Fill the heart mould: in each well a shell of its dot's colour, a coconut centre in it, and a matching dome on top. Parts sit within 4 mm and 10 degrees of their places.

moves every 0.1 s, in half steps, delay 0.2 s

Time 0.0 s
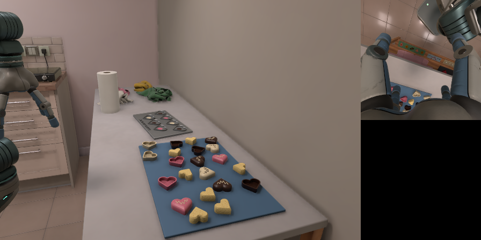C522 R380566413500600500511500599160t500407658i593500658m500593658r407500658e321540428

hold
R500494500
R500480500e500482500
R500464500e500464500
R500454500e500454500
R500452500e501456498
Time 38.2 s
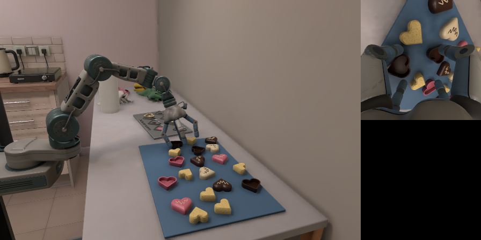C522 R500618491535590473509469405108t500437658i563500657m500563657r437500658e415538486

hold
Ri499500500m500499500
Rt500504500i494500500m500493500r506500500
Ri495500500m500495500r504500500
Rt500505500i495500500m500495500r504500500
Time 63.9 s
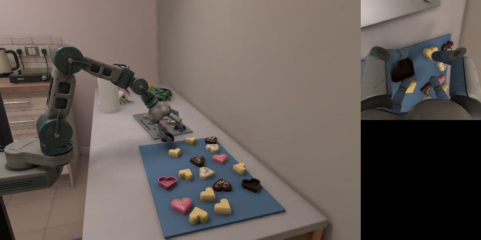C522 R490611501557582508567459438077t500449658i544500657m500544657r450500658e396527464

R502512501e507506498
R502524501e513508500
R502528501
R500526500
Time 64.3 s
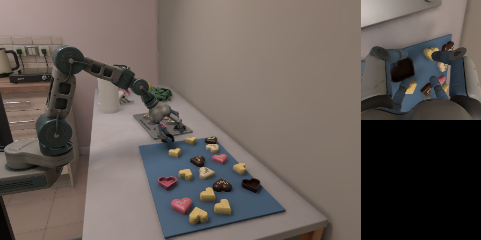C522 R490613501557582508568459438077t500449658i544500657m500544657r450500658e397528465

R499522502
R500516500
hold
R500502500
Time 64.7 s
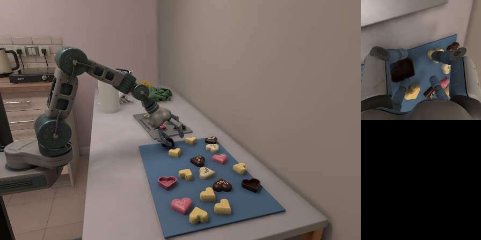C522 R490618501556582508568459439077t500449658i544500657m500544657r450500658e399529465

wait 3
Rt500503499r505500499
R503500500t500501500r502500500
Rt500499500i501500500m500501500r499500500
Rt500497500i504500500m500504500r497500500
Rt500495500i506500500m500506500r495500500
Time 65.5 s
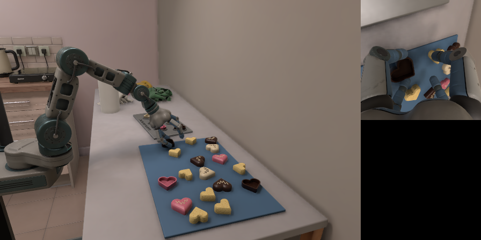C522 R490619501557582508568460439077t500448657i544500657m500544657r449500658e399529466

Rt500492500i511500501m500511501r492500500
Rt500495500i510500501m500510501r495500500
Rt500499500r498500500
Rt500502500
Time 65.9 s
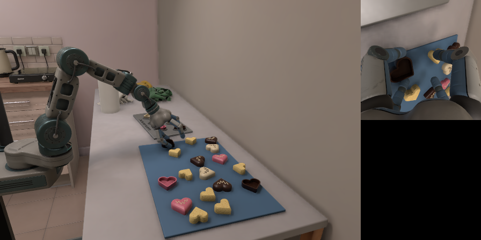C522 R491619501557582508568460439085t500444657i549500657m500548657r445500658e400529466

R498490499
R498474499500498503500
R498464499497486510500
R497466497495470522500m500501500
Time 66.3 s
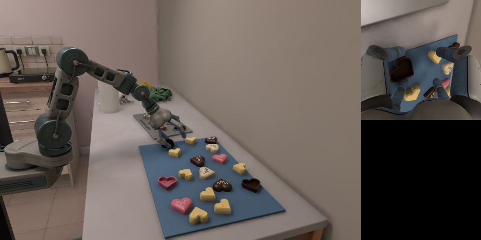C522 R491618501556582508568460439096t500442658i557500658m500557658r442500658e399529466

R495476496491456532500t500512500i488500500m500488500r512500500
R494486498486446538500
R494494498480440539500t500512500i488500500m500488500r512500500
R493500499476438537500t500502499i497500499m500497499r503500499
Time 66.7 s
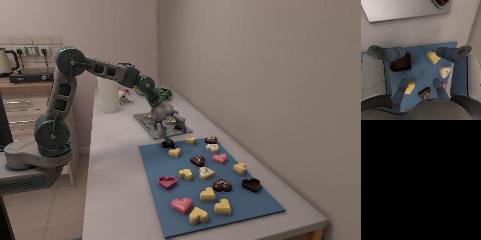C522 R489612501543589514583468454091t500445658i555500658m500555658r444500658e400529462

R493504499474442533500t500505499i493500498m500493498r507500498
R492510501474450528500t500501500i499500500m500499500r501500500
R493518502479460522500t500504499i494500499m500494499r506500499
R495524503486472514500t500503501i498500501m500498501r503500501
